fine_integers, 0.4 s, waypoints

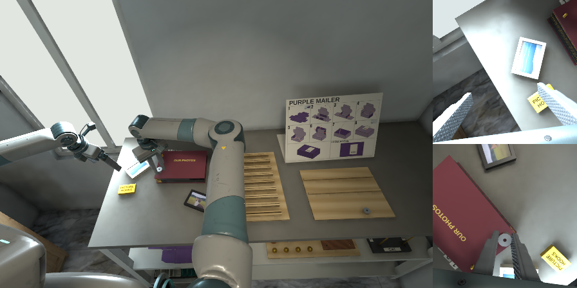R 641 22 92, 0 0 -100, -63 77 0, 24. L 671 262 112, 23 -10 -97, -39 -92 0, 128. Base. Camera 32 -274 907, 67 4 -74, -2 -100 -6
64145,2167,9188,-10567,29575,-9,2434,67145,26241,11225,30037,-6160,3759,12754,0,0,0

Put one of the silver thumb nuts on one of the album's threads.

65196,3317,8270,-10568,29577,-17,143,67147,26259,11218,30074,-6197,3815,12800,-3,3,4
